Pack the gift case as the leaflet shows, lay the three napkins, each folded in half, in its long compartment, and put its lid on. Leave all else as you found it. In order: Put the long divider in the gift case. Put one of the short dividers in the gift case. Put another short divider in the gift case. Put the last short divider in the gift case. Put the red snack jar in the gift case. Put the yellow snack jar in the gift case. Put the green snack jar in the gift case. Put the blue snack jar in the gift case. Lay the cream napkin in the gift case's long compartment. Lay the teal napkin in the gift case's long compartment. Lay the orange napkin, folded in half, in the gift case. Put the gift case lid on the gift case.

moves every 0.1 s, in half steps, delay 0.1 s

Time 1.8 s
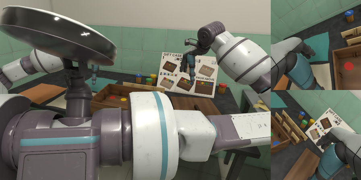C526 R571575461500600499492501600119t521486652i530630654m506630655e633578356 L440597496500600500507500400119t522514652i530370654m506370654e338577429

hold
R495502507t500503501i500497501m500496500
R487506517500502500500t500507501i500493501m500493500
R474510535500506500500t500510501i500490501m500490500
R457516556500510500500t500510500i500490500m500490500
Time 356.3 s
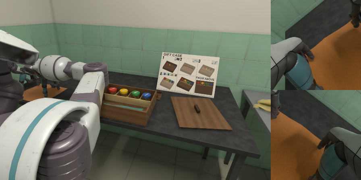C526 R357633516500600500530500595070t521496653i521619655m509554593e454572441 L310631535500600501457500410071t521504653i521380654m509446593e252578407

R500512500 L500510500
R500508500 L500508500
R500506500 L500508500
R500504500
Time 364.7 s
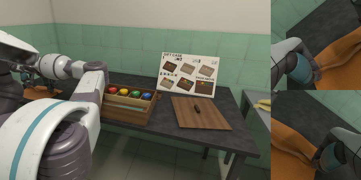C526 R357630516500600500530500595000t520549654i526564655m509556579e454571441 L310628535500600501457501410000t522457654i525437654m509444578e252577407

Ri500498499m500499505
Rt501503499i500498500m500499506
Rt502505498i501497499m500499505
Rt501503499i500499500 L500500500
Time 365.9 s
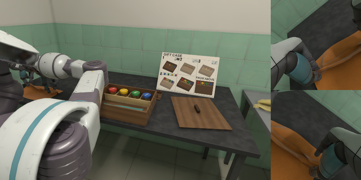C526 R356628516500600500530500595020t521530653i523586655m509554592e454570441 L310624535500600501457501410000t522457654i525437654m509444578e252577407

R498494498 L498484502
R496494499 L498484502
R496494501t500501500 L500484500
R498494500 L498484500
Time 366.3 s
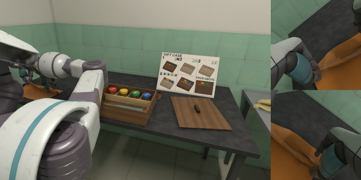C526 R356627516500600500530500595020t521530653i523586655m509554592e453569441 L310621535500600501457501410000t522457654i525437654m509444578e252576408

R498494500 L498484500
L500486500
R498498500 L500490500
R500498500
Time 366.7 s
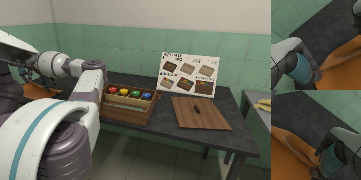C526 R355626516500600500530500595019t521531653i523586655m509554592e452569441 L310618535500600501457501410000t522457654i525437654m509444578e252576408

hold
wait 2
R498500500 L500496500
R496498501 L500494500
R494496501 L498490500
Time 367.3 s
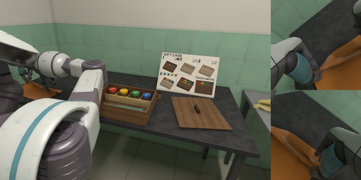C526 R355626516500600500530500595019t521531653i523586655m509554592e452569441 L309617535500600501457501410000t522457654i525437654m509444578e252576408

R492496501 L498486500
R490494502 L498482500
R488494500 L498482500
R488494502 L496482501
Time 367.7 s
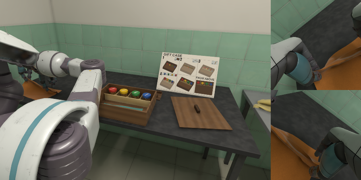C526 R354625516500600500530500595019t521531653i523586655m509554592e451569441 L309615535500600501457501410000t522457654i525437654m509444578e253575408

R488494502 L496482503
R488494502 L498482502
R488494500 L498484500
R488494502e486492499 L498484500
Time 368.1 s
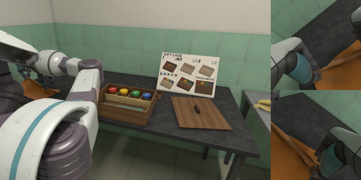C526 R351623517500600500530500595019t521531653i523586655m509554592e448568440 L308611535500600501457501410000t522457654i525437654m509444578e253575409

R490494502e487490498 L498484500
R492496501 L500488500
R496498501 L500492500
R498500500
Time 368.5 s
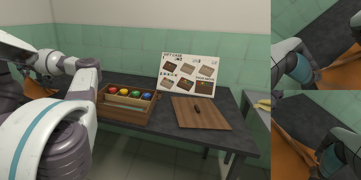C526 R349622517500600500530500595019t521531653i523586655m509554592e445567440 L308608535500600501457501410000t522457654i525437654m509444578e253574409

hold
hold
hold
R498502500t500502500i500498500
Rt500505500i500495500
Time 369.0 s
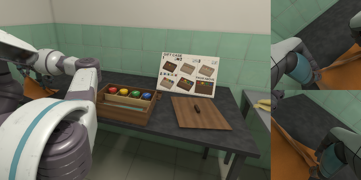C526 R349622517500600500530500595019t521531653i523586655m509554592e445567440 L308607535500600501457501410000t522457654i525437654m509444578e253574409

R494506501t500505500i500494500
R494510501t500502500i500498500
R492512501t500505499i501494499m500500499
R492512503t500499500i500499500m499500501
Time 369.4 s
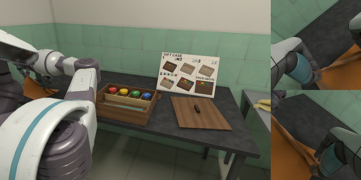C526 R348623517500600500530500595012t521535653i523581655m509554592e444567440 L308607535500600501457501410000t522457654i525437654m509444578e253574409

R492512501t500502499i500496499m499500500
R492512501t500499500i500502500m500500501
R494510501
R496510501t500500501i500502501
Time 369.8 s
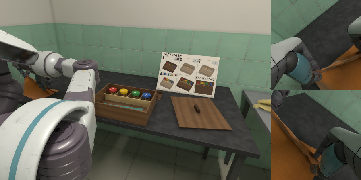C526 R346626517500600500530500595009t522537653i523578654m508554593e442569440 L308607535500600501457501410000t522457654i525437654m509444578e253574409

R498512500
R498512500i500499500
R498512500
R500512500
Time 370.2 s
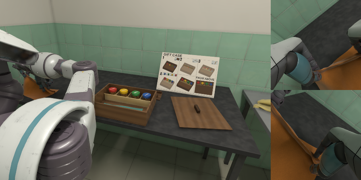C526 R346628518500600500530500595010t521537654i523580655m509554593e442570440 L308607535500600501457501410000t522457654i525437654m509444578e253574409

R500512500
R500512500
R500512500
R500512500
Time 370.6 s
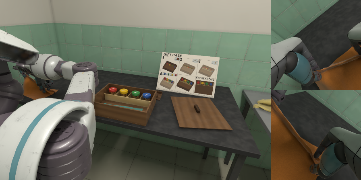C526 R346631518500600500530500595009t521537654i524579655m509554593e442572440 L308607535500600501457501410000t522457654i525437654m509444578e253574409

R500508500
R500504500
R500502500
hold
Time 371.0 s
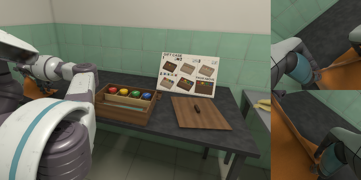C526 R346632518500600500530500595009t521537654i524579655m509554593e441573440 L308607535500600501457501410000t522457654i525437654m509444578e253574409

hold
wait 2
R496500501
R494502503
R492504503e490496500
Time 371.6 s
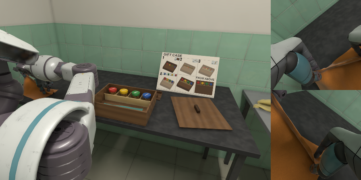C526 R345633518500600500530500595009t521537654i524579655m509554593e441573440 L308607535500600501457501410000t522457654i525437654m509444578e253574409

R494504503e492496499 Le500496498
Re498498498
hold
hold
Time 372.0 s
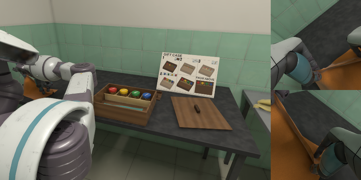C526 R344633518500600500530500595009t521537654i524579655m509554593e440573439 L308607535500600501457501410000t522457654i525437654m509444578e253573409

Rt500503500i500498500
Rt500506500i500495500
Rt500506500
R500500500t500506500i501494500
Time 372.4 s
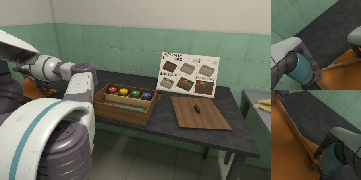C526 R344633518500600500530500595004t522541654i524576655m509554593e440573439 L308607535500600501457501410000t522457654i525437654m509444578e253573409

Rt500506500i501495500
Rt500506500i501494500
Rt500507499i501493499
Rt500504499i501495499
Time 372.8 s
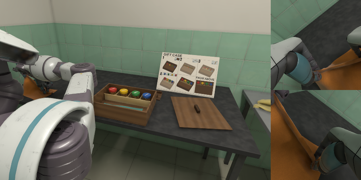C526 R344633518500600500530500595000t522545654i524573656m509554593e440573439 L308607535500600501457501410000t522457654i526437654m509444578e253573409

Rt500508497i501491497m500500499
Rt500512496i501488496m500499496
hold
Ri502488497m500500496
Rm500500496
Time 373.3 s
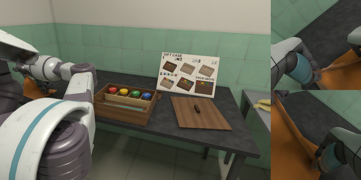C526 R344633518500600500530500595000t522546654i524573656m509553590e440573439 L308607535500600501457501410000t522457654i526437654m509444578e253573409

Rm500500496
Rm500500496
Rm500500496
Rm500500496
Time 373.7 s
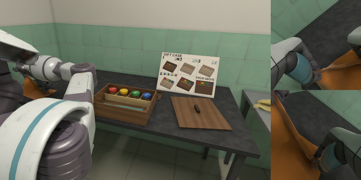C526 R344633518500600500530500595000t521549653i524570656m509553585e440573439 L308607535500600501457501410000t522457654i526437654m509444578e253573409

Rm500500497
R500496500m500501497
R502492500 L498498500
R502488500m500502499
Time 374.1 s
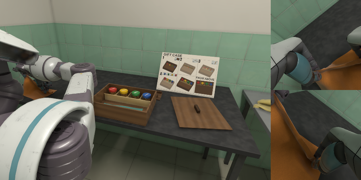C526 R344633518500600500530500595000t521549653i524570656m509554580e440573439 L308607535500600501457501410000t522457654i525437654m509444578e253573409

R504484499m500502499 L498496500
R504482499 L500496498
R506482499 L500496498
R504482497 L498496498
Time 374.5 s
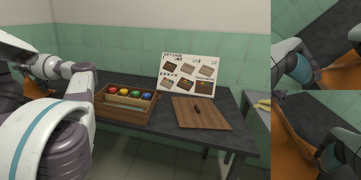C526 R345630518500600500530500595000t521549653i524570656m509556579e440571440 L308607535500600501457501410000t522457654i525437654m509444578e253573409

R504482499 L498496500
R504482499 L498496500
R506480499 L500496498
R506476497500498500500e510480500 L502494498
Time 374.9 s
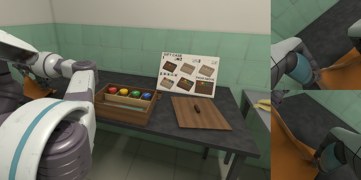C526 R346626518500600500530500595000t521549653i524570656m509556579e442570440 L307606535500600501457501410000t522457654i525437655m509444578e253573409

R508474497 L504494497
R509472496500498500500 L503492495500498500500
R510474498500498500500 L503492495
R510474498500498500500 L503492495
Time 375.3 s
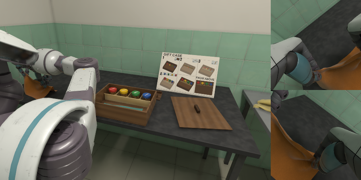C526 R347621517500600500529500596000t521549653i524570656m509556579e444566440 L308605534500600501457501410000t522457654i525437655m509444578e253573408

R510474498498496500500 L504494497
R509472496 L504494497
R509472496500498500500 L503494495500498498500
R509474496500498500500 L503492495
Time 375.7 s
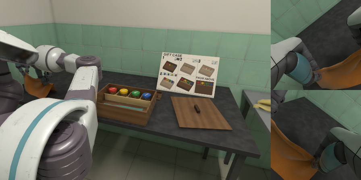C526 R349616517500600500527500596000t521549653i524570656m509556579e447564440 L309603534500600501458501409000t522457654i525437655m509444578e253573408

R512474498500498500500 L505492495
R513474496500498500500e518478499 L509490494
R517472495500498500500 L515488493
R521470492500498500500 L519484491
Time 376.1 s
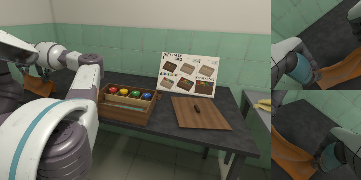C526 R352610516500600500525500597000t521549653i524570656m509556579e450561440 L310602533501600501458501409000t522457654i525437655m509444578e252573408

R523472492498498500500 L523484490
R523472492 L523484490
R523472492500498500500 L523484490
R525472491 L523484490
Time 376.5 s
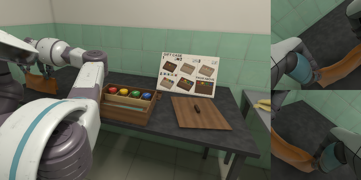C526 R356605514500600500524500597000t521549653i524570656m509556579e455558440 L314599531501600501458501409000t522457654i525437655m509444578e253572408

R525472491500498500500 L523484490
R523472492 L523484492
R523474494498498498500e525472493 L523484490
R521474492e526456489 L521484490
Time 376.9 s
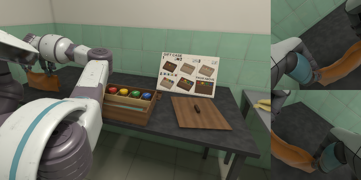C526 R361599513500600500523500597000t521549653i524570656m509556579e461555439 L318595529501600501459501409000t522457654i525437655m509444578e253572409

R519476493500498500500e523452490 L517486491
R513482494 L513492494
R508490499 L510496498
R504496499
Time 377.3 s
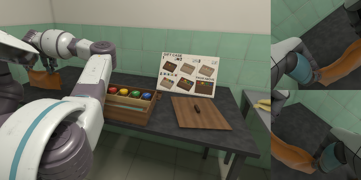C526 R365594511500600500522500598000t521549653i524570656m509556579e465547438 L322592527501600501458501409000t522457654i525437655m509444578e254571410

L500500500
R500500500
hold
hold
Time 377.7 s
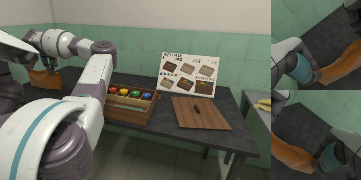C526 R365594511500600500522500598000t521549653i524570656m509556579e466547438 L323592527501600501458501409000t522457654i525437655m509444578e254571410

hold
hold
hold
hold
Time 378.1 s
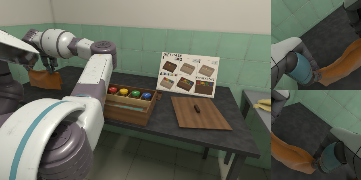C526 R365594511500600500522500598000t521549653i524570656m509556579e466547438 L323592527501600501458501409000t522457654i525437655m509444578e254571410

hold
R504498499 L504500499
R508498497 L508498499
R515494495 L515494495
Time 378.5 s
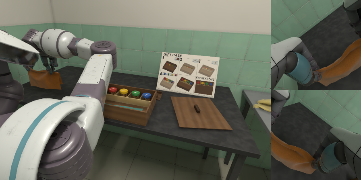C526 R365594511500600500522500598000t521549653i524570656m509556579e466547438 L323592527501600501458501409000t522457654i525437655m509444578e254571410

R523492494 L521490492
R533488490 L530488488e503490504
R540486485 L538486487
R548482485 L546482486
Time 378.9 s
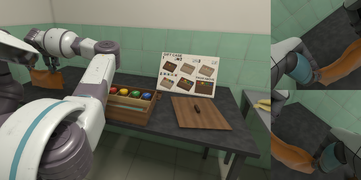C526 R370592510500600500522500598000t521549653i524570656m509556579e470546437 L327591525501600501458501409000t522457654i525437655m509444578e254571411

R550484483 L550484483500498500500
R552482485e551488489 L552482485e506498511
R552482483e550486487 L550482485e511492516
R552480483500502500500e550486485 L550480483
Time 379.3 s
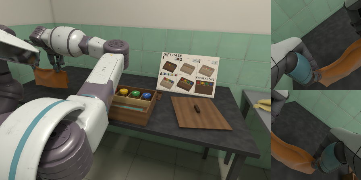C526 R380589506500600500522500598000t521549653i524570656m509556579e481545435 L337587522501600501459501409000t522457654i525437655m509444578e256569414

R552480483 L550480483
R552484483 L550484483
R552484485 L550484483
R552482485 L550482485
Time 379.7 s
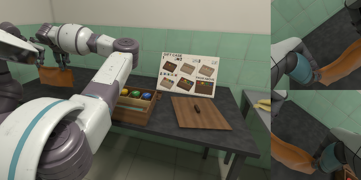C526 R391585503499600501523499597000t521549653i524570656m509556579e492543432 L347584518501600501459501409000t522457654i525437655m509444578e259568418

R552482483e544490482 L552480483
R554482482e547490479 L552482483
R554484482e547488477 L552484483500498500500
R556486482498502500500e549494477 L554488482
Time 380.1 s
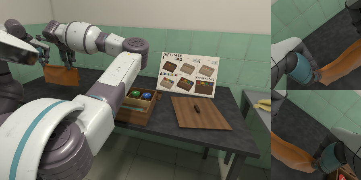C526 R401581499500600501523500597000t521549653i524570656m509556579e502542428 L357580515501600501459501409000t522457654i525437655m509444578e263567422

R558490482 L556492482
R560492483 L560492483
R562496483 L562494483e527484528
R562500483 L564498482
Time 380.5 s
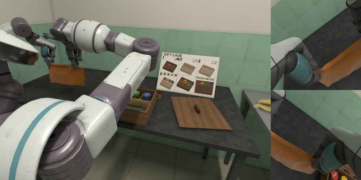C526 R413579496499600500523500597000t521549653i524570656m509556579e512541423 L369578511500600501460501408000t522457654i525437655m509444578e268565428

R564498480 L564498480
R564502480 L564502480
R566500482e552502464 L564500482
R566500482 L564500482
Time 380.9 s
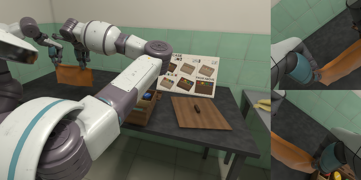C526 R426579492499600500523500597000t521549653i524570656m509556579e524543417 L382577507500600501460501408000t522457654i525437655m509444578e274563434

R566498482 L566500480e538488532
R564498480 L566498480e538484530
R564500480498500498500 L564500480e542488531
R564498482 L564500482498500500500e544490533
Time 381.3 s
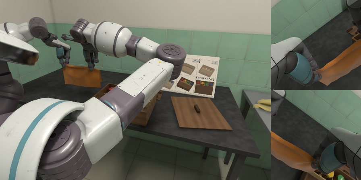C526 R439579488499600500523500597000t521549653i524570656m509556579e535545409 L395578503500600501460501408000t522457654i525437655m509444578e281561440

R566500482 L566502482e546490532
R566502482 L566500482e546488530
R566500482 L566498480e546488528
R563502478e544510451 L564500480e550488528
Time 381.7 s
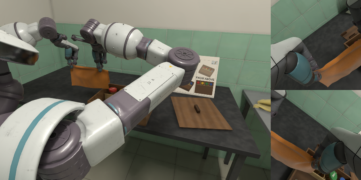C526 R453579484500600499523501597000t521549653i524570656m509556579e544547400 L408577500500600500460500408000t522457654i525437655m509444578e291558447

R564498480e542504450 L564498482
R564498480 L564500480
R566502480 L564502480
R566500482 L564500482
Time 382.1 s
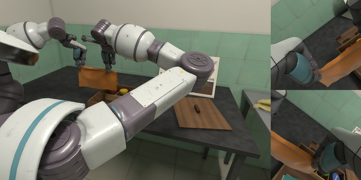C526 R466579480500600499523501597000t521549653i524570656m509556579e553549391 L421577496500600500460500408000t522457654i525437655m509444578e301556453

R564500482 L564500482e555488523
R564500480498500500500 L566500480e556482520
R564500480 L566500480
R566500480e531508446 L566500480
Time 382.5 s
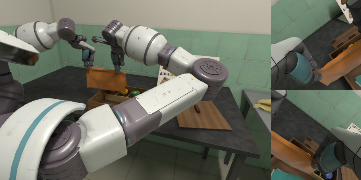C526 R479579476500600499523501597000t521549653i524570656m509556579e561552380 L434578492500600500460500408000t522457654i525437655m509444578e312554457

R566502482e529508446 L564500482
R564500482e527508446 L562500481
R560502483 L560504481
R554506484 L554508484498500500500
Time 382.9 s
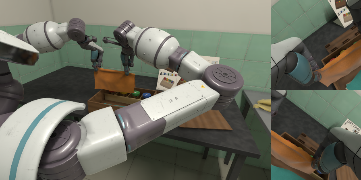C526 R492579472500600498523502597000t521549653i524570656m509556579e567554369 L448577488500600500460500408000t522457654i525437655m509444578e324552461

R549512487 L549510489
R543518490498500500500 L541516491
R535520494 L535522494e534502506
R528524497498500500500 L528526495498500500500e521502504
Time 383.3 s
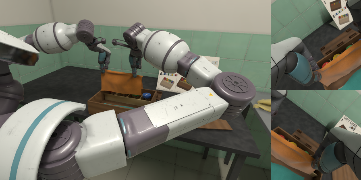C526 R502581470499600498523502597000t521549653i524570656m509556579e570557361 L458580485500600499460499408000t522457654i525437655m509444578e334552463

R520528498 L520528498
R514532501 L514530501
R511528504 L511530506
R507530507 L507528507
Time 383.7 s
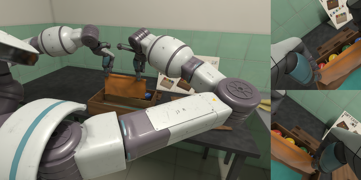C526 R507587469499600497523503597000t521549653i524570656m509556579e572560358 L463585485499600498460498408000t522457654i525437655m509444578e338554464

R505530507 L505528507
R503528508e498504502 L503526508
R503524508 L501526508
R503520506500500500500 L501520506
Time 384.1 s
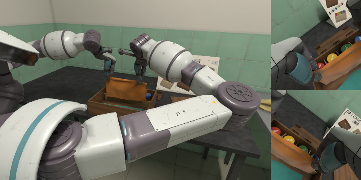C526 R508593470499600497523503597000t521549653i524570656m509556579e572563357 L464591486499600498460498408000t522457654i525437655m509444578e339557465

R503516504 L501516504
R501510504 L502512502
R500506502 L500508502
hold
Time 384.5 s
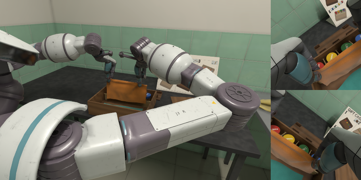C526 R509596471499600497523503597000t521549653i524570656m509556579e572563357 L464595487499600498460498408000t522457654i525437655m509444578e339559465

hold
R500500500
hold
hold
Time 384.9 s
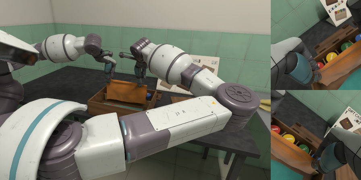C526 R509596472499600497523503597000t521549653i524570656m509556579e572564357 L464595487499600498460498408000t522457654i525437655m509444578e339559465

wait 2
R500502500 L500502500
R500506502 L500506500498500500500
R500512502498500500500 L500512502
R500516502 L500516502498500502500
